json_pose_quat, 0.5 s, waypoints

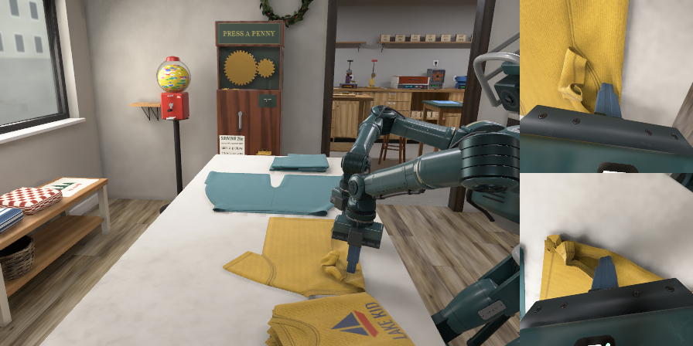R 460 -80 817, 5 -6 -100, -62 78 -8, 0. L 469 141 816, 7 -1 -100, -96 25 -8, 0. Base. Camera 607 1013 1296, 10 -96 -27, -99 -10 0
{"right": {"position": [0.460, -0.080, 0.817], "rotation": [0.015, -0.331, 0.943, -0.035], "gripper": 0.000}, "left": {"position": [0.469, 0.141, 0.816], "rotation": [0.026, -0.610, 0.791, -0.027], "gripper": 0.000}, "base": [0.000, 0.000, 0.000]}

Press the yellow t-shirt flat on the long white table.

{"right": {"position": [0.466, -0.090, 0.815], "rotation": [0.016, -0.331, 0.943, -0.035], "gripper": 0.030}, "left": {"position": [0.480, 0.139, 0.815], "rotation": [0.022, -0.611, 0.791, -0.028], "gripper": 0.030}}
